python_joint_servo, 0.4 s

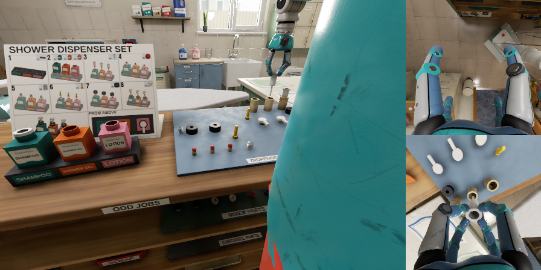R joints 30 110 -68 63 127 -69 -11, 235 -786 168, 0 0 -100, 86 -52 0, 26, tips 0 -19 122, 21 0 123, 0 20 123, -18 0 123. L joints 80 67 -51 103 -78 108 -34, 436 285 323, 0 0 -100, 0 -100 0, 126, tips 0 73 123, 73 0 123, 0 -73 123, -73 0 123. Torso joints 542. Base. Head -58 31. Camera 124 -76 280, 45 -73 -52, -85 -53 0
right.servo_j([0.524, 1.917, -1.190, 1.094, 2.220, -1.196, -0.200])
right.gripper.move(0.026)
right.move_thumb(0.000, -0.019, 0.122)
right.move_index(0.021, 0.000, 0.123)
right.move_middle(0.000, 0.020, 0.123)
right.move_ring(-0.018, 0.000, 0.123)
left.servo_j([1.401, 1.165, -0.891, 1.802, -1.366, 1.884, -0.585])
left.gripper.move(0.126)
left.move_thumb(0.000, 0.073, 0.123)
left.move_index(0.073, 0.000, 0.123)
left.move_middle(0.000, -0.073, 0.123)
left.move_ring(-0.073, 0.000, 0.123)
torso.move(0.542)
base.move(0.000, 0.000, 0.000)
head.move(-1.013, 0.541)

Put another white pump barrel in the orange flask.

right.servo_j([0.589, 2.017, -1.054, 1.452, 2.072, -1.226, 0.155])
right.gripper.move(0.011)
right.move_thumb(0.000, -0.013, 0.119)
right.move_index(0.010, 0.000, 0.118)
right.move_middle(0.000, 0.011, 0.119)
right.move_ring(-0.008, 0.000, 0.119)
left.servo_j([1.401, 1.164, -0.891, 1.802, -1.366, 1.885, -0.585])
